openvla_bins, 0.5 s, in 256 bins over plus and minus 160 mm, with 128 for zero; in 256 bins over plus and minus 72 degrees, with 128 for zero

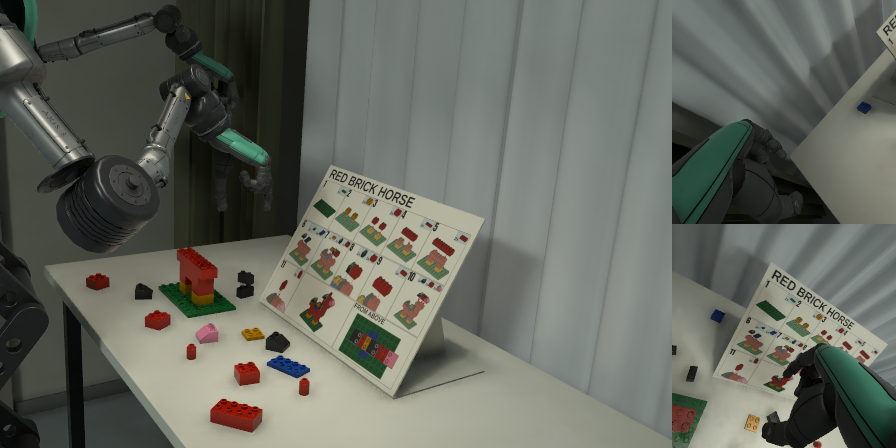R -158 -37 1242, -7 96 27, 95 -3 32, 40, tips 15 10 125, 15 86 127, 7 44 74, -10 40 66, -21 39 59. L -264 -244 1589, -7 96 26, -95 2 -32, 29, tips 15 -17 124, 15 -77 125, 6 -44 74, -10 -40 66, -21 -39 59. Camera 537, 6 -96 -27

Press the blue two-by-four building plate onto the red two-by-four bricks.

128 128 128 128 128 128 191 129 120 126 129 136 126 128 128 128 128 128 128 128 128 128 128 128 128 128 128 128 75 128 128 128 128 128 128 128 128 128 128 128 128 128 128 128
